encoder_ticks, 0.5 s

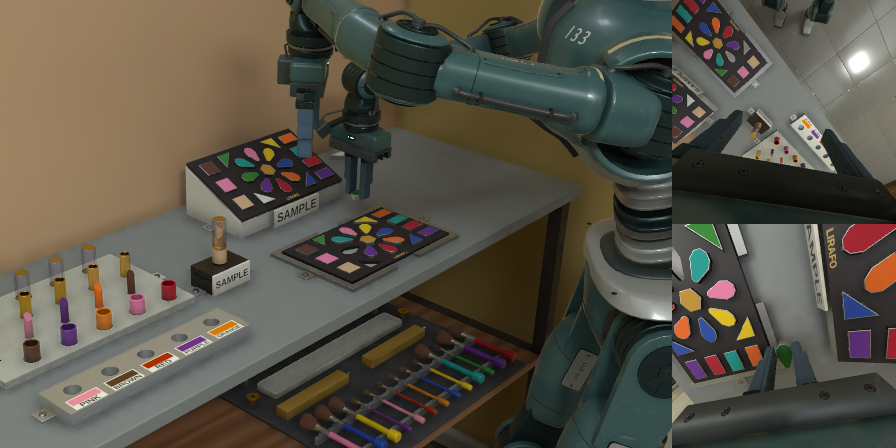R joints 36 62 -51 102 -114 84 -17, 415 -348 889, 0 0 -100, 77 -64 0, 23. L joints 102 14 -92 82 -78 92 -112, 481 17 1125, 0 0 -100, 0 100 0, 110. Torso joints 478. Base. Camera 368 1507 1672, 4 -91 -42, -100 -6 3
2463,2755,1468,3212,750,3008,1853,23,3211,2211,998,2981,1155,3099,771,110,478,0,0,2048

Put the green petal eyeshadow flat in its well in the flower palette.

2521,2557,1402,3242,659,3110,2015,20,3210,2211,998,2981,1155,3099,771,110,478,0,0,2048
